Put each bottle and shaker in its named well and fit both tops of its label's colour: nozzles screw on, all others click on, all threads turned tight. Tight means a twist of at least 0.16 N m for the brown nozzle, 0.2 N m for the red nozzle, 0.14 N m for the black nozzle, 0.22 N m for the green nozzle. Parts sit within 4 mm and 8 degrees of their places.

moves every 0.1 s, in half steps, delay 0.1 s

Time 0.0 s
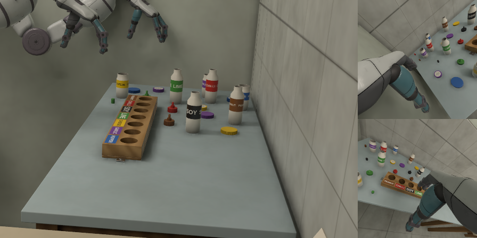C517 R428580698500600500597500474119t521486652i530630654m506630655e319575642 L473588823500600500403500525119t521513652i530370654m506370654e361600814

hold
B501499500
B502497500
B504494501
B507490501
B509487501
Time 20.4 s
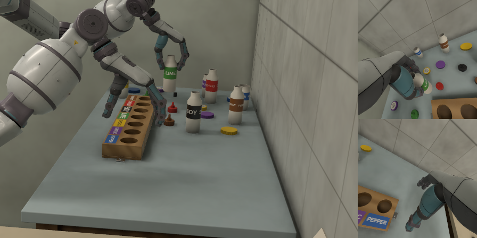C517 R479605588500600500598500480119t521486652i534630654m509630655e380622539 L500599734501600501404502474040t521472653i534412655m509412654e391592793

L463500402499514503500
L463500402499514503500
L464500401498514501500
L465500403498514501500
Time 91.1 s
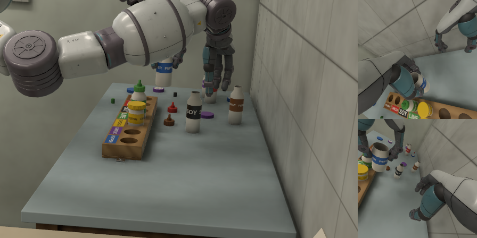C517 R532587607500600500542500591064t522516654i534600655m509600655e426566543 L495578638502600499411501454041t521473653i534412654m509412654e454506740

L437506413500514500500e518498427
L440530419499514503500e518508427
L445548425499514503500e517520428
L454570438498514501500e516532440
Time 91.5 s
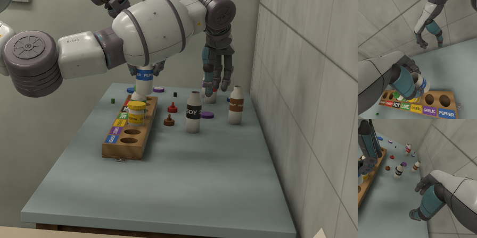C517 R532587607500600500542500591064t522516654i534600655m509600655e426566543 L483580622502600500408501462041t521473653i534412654m509412654e459506725

L464586453498514501500
L476596472500512500500
L487590484499510498500e509548479
L495574494497508499500e505538493
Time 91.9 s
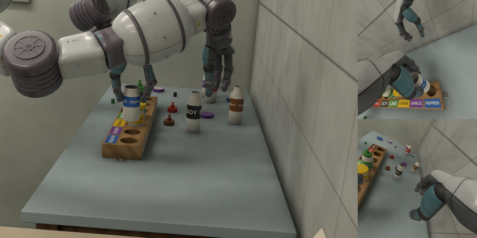C517 R532587607500600500542500591064t522516654i534600655m509600655e426566543 L475600610501600500404501472041t521473653i534412654m509412654e462515714

L498554496e504526498
L500530500e502518499
L500510500500500500500
hold
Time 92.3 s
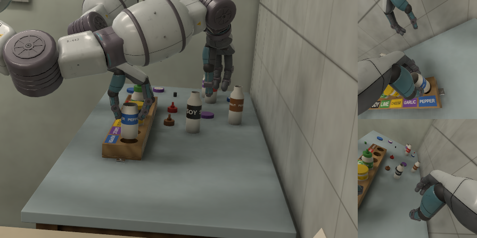C517 R532587607500600500542500591064t522516654i534600655m509600655e425566543 L475609610502600499403501474041t521473653i534412654m509412654e463521712

hold
L499506503498502501500
L499514503
L499522503499500503500
L500524500
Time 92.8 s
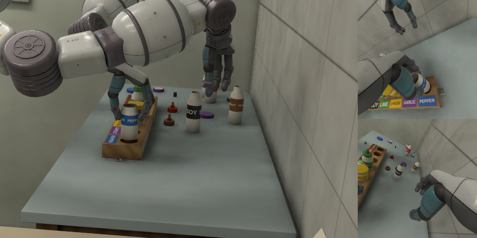C517 R532587607500600500542500591064t522516654i534600655m509600655e425566543 L475611610501600498403501475041t521473653i534412654m509412654e463522713

L500528500500500500500
L500530500
L500528500e502512495
L500522500t500489498i499505499m500505499e501506493
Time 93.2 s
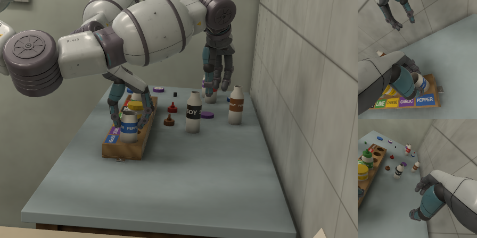C517 R532587607500600500542500591064t522516654i534600655m509600655e425566543 L475617610500600498403500475041t521473653i534412654m509412654e463526712

L500516500t500496500i500502500m500502500
L500510500t500501500i500499500m500499500
hold
Lt500501500i500499500
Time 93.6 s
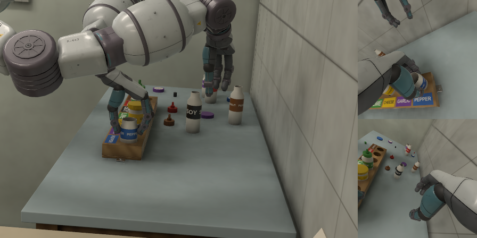C517 R532587607500600500542500591064t522516654i534600655m509600655e425566543 L475621610500600498403500475043t521474654i534411655m509411655e464528711

Li500499500m500499500
Lt500503500i500497500m500497500
Lt500504500i500496500m500496500
Lt500503500i500497500
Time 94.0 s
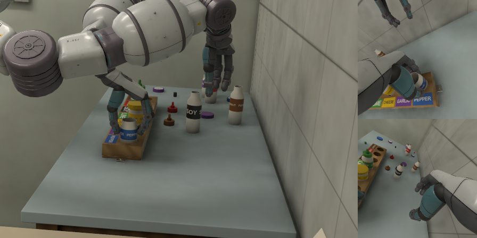C517 R532587607500600500542500591064t522516654i534600655m509600655e425566543 L475621610500600498403500475046t521476654i534410655m509410655e464528711

hold
L500492500i500498500m500498500
L500472500t501502500i500498500m500498500
L501452502i500498500m500498500
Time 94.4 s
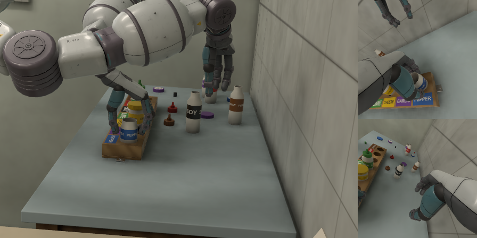C517 R532587607500600500542500591064t522516654i534600655m509600655e425566543 L475620610500600498403500475052t521478654i534407655m509406655e464528712

L503440505e497462515
L511440521e493458526
L525448543500502500500e489464553
L540462567500502500500e485474580
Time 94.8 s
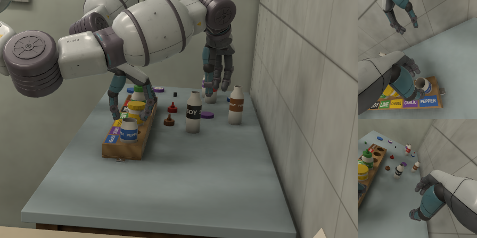C517 R532587607500600500542500591064t522516654i534600655m509600655e425566543 L476609612501600498403500475055t522480654i534405655m509404655e463521715

L549478585500502500500e480482592
L553486592500502500500e476492601
L555486593500502500500e470490599
L554492594503502501500e469494595
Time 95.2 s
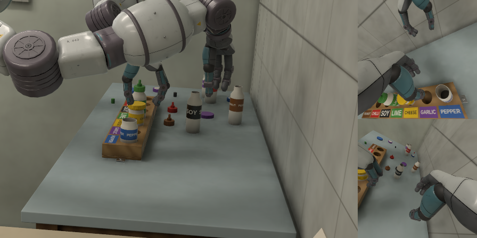C517 R532587607500600500542500591064t522516654i534600655m509600655e425566543 L485602629501600498403501477055t522480654i534405655m509404655e458516734

L554490591502502499500e465492593
L553492592500502500500e461498590
L555486593499502498500e457498590
L554490594e457500581
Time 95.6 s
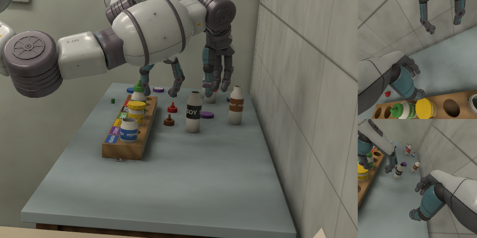C517 R532587607500600500542500591064t522516654i534600655m509600655e425566543 L496600649501600499402500479055t522480654i534405655m509404655e450515754

L554490594502502499500e457506577
L555486593e456500571
L553494592500502500500e456504566
L556484590499502498500e456502559
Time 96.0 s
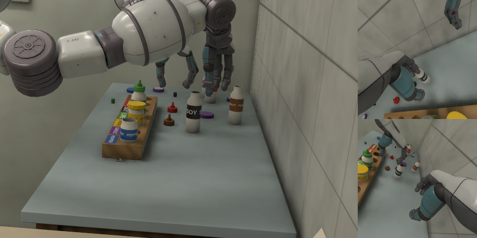C517 R532587607500600500542500591064t522516654i534600655m509600655e425566543 L507599669501600500402501480056t522480654i534405655m509404655e441516770

L551490593502504499500e457510556
L554490594e459508551
L555488593499502498500e461506545
L553490592e464506539
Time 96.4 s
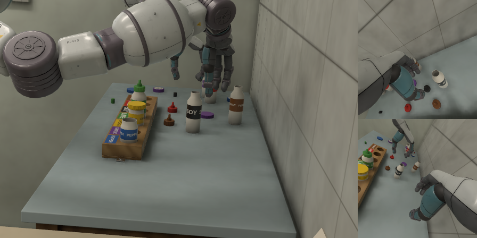C517 R532587607500600500542500591064t522516654i534600655m509600655e425566543 L518596689501600500402501482056t522480654i534405655m509404655e431517781

L554492594500502500500e467508535
L555488593e467506533
L553490592501502497500e472506528
L553490592501502497500e477508521
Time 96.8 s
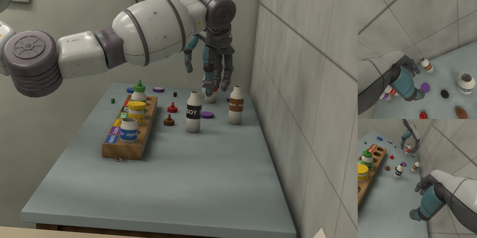C517 R532587607500600500542500591064t522516654i534600655m509600655e425566543 L529594709501600500401501484056t522480654i534405655m509404655e424518789

L554488594e479506520
L554488594502502499500e483502515
L554490591e488502511
L554490591501502497500e492504506
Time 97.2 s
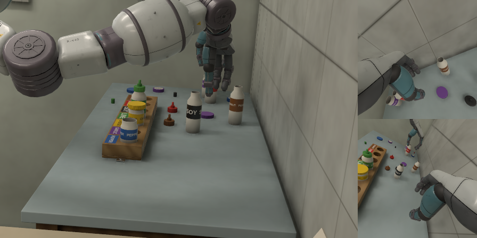C517 R532587607500600500542500591064t522516654i534600655m509600655e425566543 L540591730501600500401501485056t522480654i534405655m509404655e420520793

L554490594499502498500e496504505
L554494594e502506499
L554502594502502499500e508508494
L553514589e512510489
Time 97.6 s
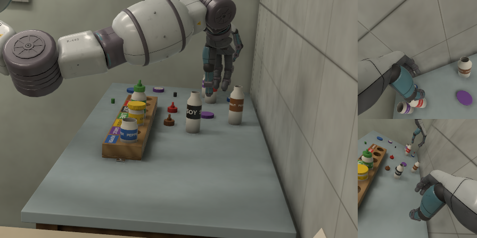C517 R532587607500600500542500591064t522516654i534600655m509600655e425566543 L549589747501600500401501487056t522480654i534405655m509404655e419520793

L553528588501502497500e518514486
L546548580501502497500
L539570570501502497500
L532582553501502497500
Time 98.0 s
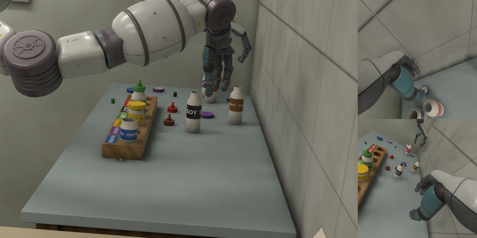C517 R532587607500600500542500591064t522516654i534600655m509600655e425566543 L561595769501600500401501489056t522480654i534405655m509404655e423524790

L522598538502502499500e522540477
L513602520502502499500e520538478
L506600508e515538481
L501590502e512538485
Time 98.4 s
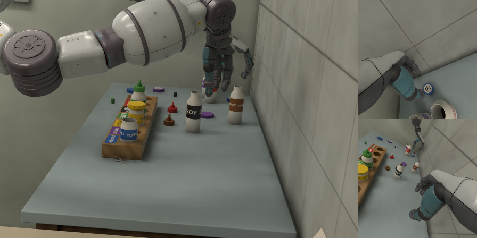C517 R532587607500600500542500591064t522516654i534600655m509600655e425566543 L566614778502600500400502491056t522480654i534405655m509404655e429532785

L500568500e510528488
L500542500e507518492
L501518497e500508496
hold
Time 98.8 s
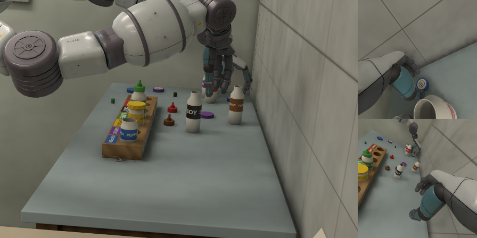C517 R532587607500600500542500591064t522516654i534600655m509600655e425566543 L567629778502600501400502491056t522480654i534405655m509404655e431539782

hold
L498502501500502500500
hold
hold
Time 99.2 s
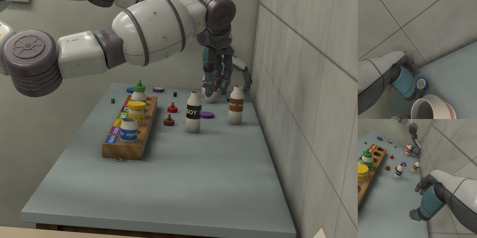C517 R532587607500600500542500591064t522516654i534600655m509600655e425566543 L566629778502600501400502491056t522480654i534405655m509404655e431539782

hold
L501514497
L501526497
L501530497
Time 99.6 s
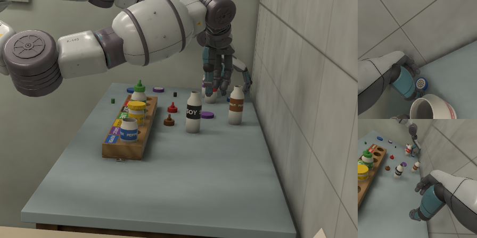C517 R532587607500600500542500591064t522516654i534600655m509600655e425566543 L567631778502600501400502492056t522480654i534405655m509404655e431540782

L500524500499500498500
L500514500
hold
Lt499499500
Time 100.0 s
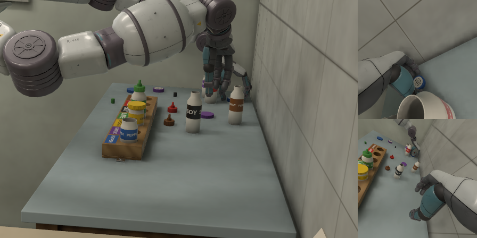C517 R532587607500600500542500591064t522516654i534600655m509600655e425566543 L567635778503600500400503492056t522480653i534405655m509404655e432542781

Lt499497500i500502500m500502500
Lt500494500i500505500m500505500
Lt500490500i500508500m500509500
Lt500489500i500510500m500510500
Lt500496499i500501500m500501499
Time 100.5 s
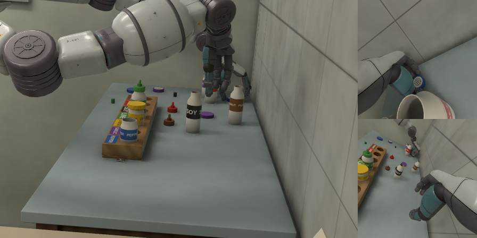C517 R532587607500600500542500591064t522516654i534600655m509600655e425566543 L567635778503600500400503492047t521476654i534409655m509409655e432542781

Lt500493498i499501499m500501498
Lt501489497i499502499m500503498
Lt501490498i499504499
L500496500i500505499m500505499
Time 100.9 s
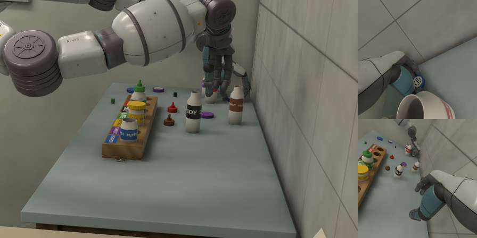C517 R532587607500600500542500591064t522516654i534600655m509600655e425566543 L567635778503600500400503492042t521472653i533411654m509410654e432542781

L500478500
L500454500t500492499e494470510
L499426498
L496406493
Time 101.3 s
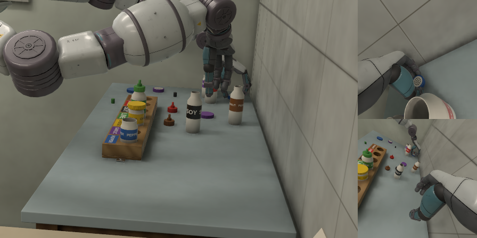C517 R532587607500600500542500591064t522516654i534600655m509600655e425566543 L567631778503600500400503492041t522472653i534411654m509411654e431539782

L491396482499500503500
L483396473e478452523
L475404457499500503500e474450523
L466416439497500504500
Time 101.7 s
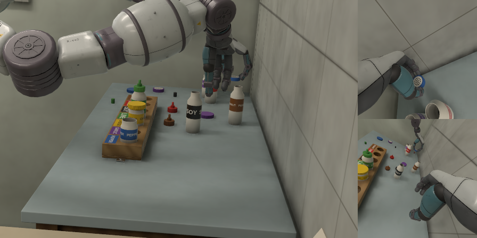C517 R532587607500600500542500591064t522516654i534600655m509600655e425566543 L565610774503600500400503492041t521472653i534411654m509411654e427530787

L458434425
L450456413
L447472408499500503500e481480515
L446484404497500504500e489482508
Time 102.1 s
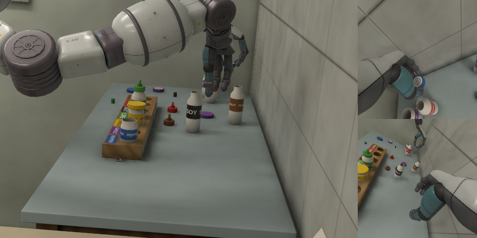C517 R532587607500600500542500591064t522516654i534600655m509600655e425566543 L556595759502600499400502491041t521472653i534411654m509411654e421524792

L445496403e492490506
L444504401497500504500e496496502
L444504401e503496496
L445500400e506492495
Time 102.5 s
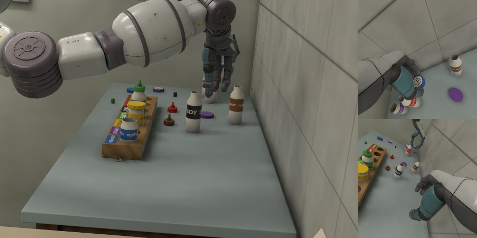C517 R532588607500600500542500591064t522516654i534600655m509600655e426567543 L545594738501600498400501491041t521472653i534411654m509411654e419521793

L442506402497500504500e511490490
L443508403
L446500402
L445506403499502503500e526492475
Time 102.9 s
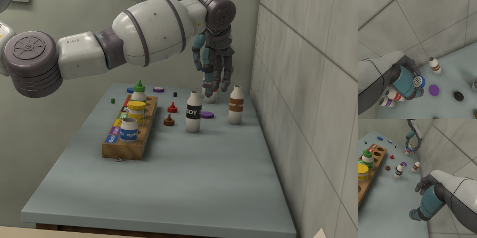C517 R532587607500600500542500591064t522516654i534600655m509600655e426566543 L534594717500600497400500491041t521472653i534411654m509411654e421520792

L445504403e528486472
L445502403497500504500
L443506403
L445504403e536492461
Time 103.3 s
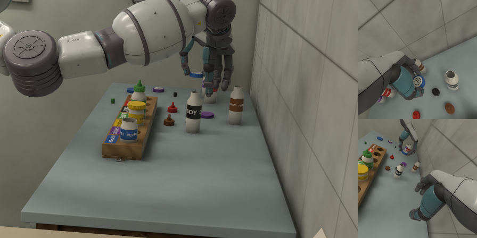C517 R532587607500600500542500591064t522516654i534600655m509600655e426566543 L522595696499600496400499491041t521472653i534411654m509411654e426518786

L445504403499500503500e540490452
L445504403e541488449
L445504403499502503500e543490444
L445506403497502504500e543492439
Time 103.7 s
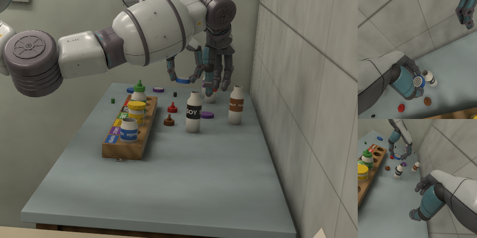C517 R532587607500600500542500591064t522516654i534600655m509600655e425566543 L511596675498600495400498491041t521472653i534411654m509411654e435516777

L445504403e543490435
L445500403e543490428
L443504403499500503500e543492423
L443506403e542500421
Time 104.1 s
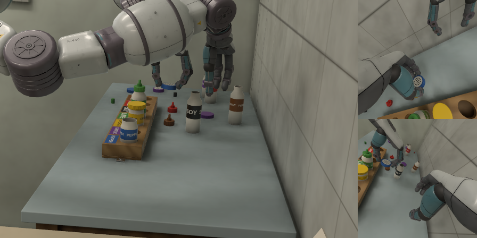C517 R532586607500600500542500591064t522516654i534600655m509600655e426566543 L500596654497600494400497491041t521472653i534411654m509411654e444514763

L446504402499500503500e541496413
L445506403e539498410
L445502403498500501500e534494405
L442512406e532504409
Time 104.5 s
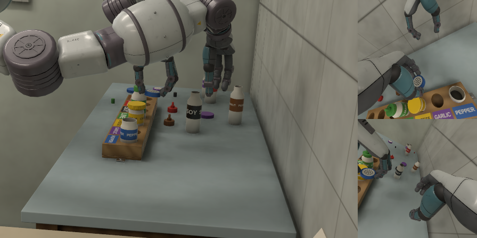C517 R532586607500600500542500591064t522516654i534600655m509600655e426565543 L488597632496600494401495491041t521472653i534411654m509411654e454513745

L452518412498500501500e527512414
L457536426e523522418
L472544451498500501500e515526442
L487538475e508522473
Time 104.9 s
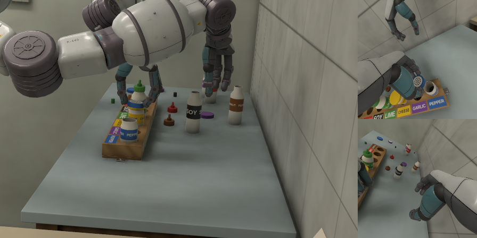C517 R532587607500600500542500591064t522516654i534600655m509600655e425566543 L477602614495600493401494491041t521472653i534411654m509411654e460516726

L495528494e504518491
L500508500498500501500
L501498502
hold
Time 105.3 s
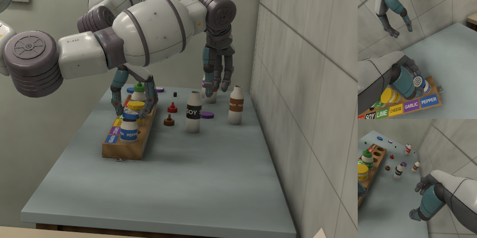C517 R532587607500600500542500591064t522516654i534600655m509600655e425566543 L476608610495600492401494491041t521472653i534411654m509411654e461519722

hold
hold
L500506500501502502500
L497510499499502503500
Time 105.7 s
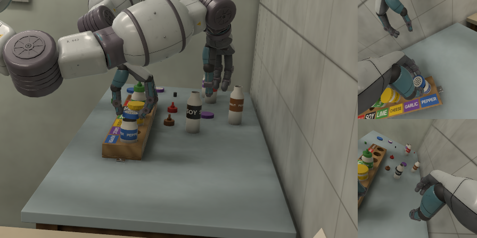C517 R532587607500600500542500591064t522516654i534600655m509600655e425566543 L476608610494600492401494491041t521472653i534411654m509411654e461519723

L495514498
L496514497500500500500t501491498
L495512496505502493500
L496508497510502488500t501493499i499503500m500503500
